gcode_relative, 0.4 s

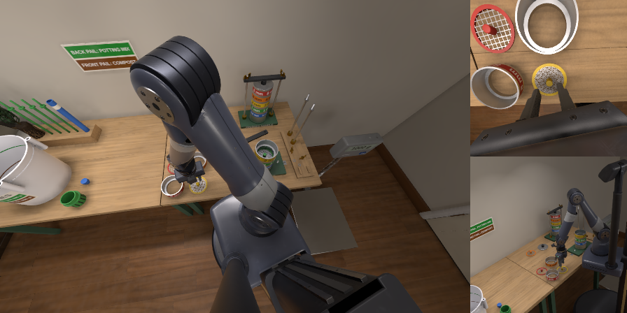R 312 200 868, 0 0 -100, -1 -100 0, 34. Base. Head -23 61. Camera 1 129 1555, 45 -19 -87, -38 -92 0

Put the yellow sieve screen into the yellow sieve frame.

G91 G1 X-1.1 Y-2.6 Z-35.4
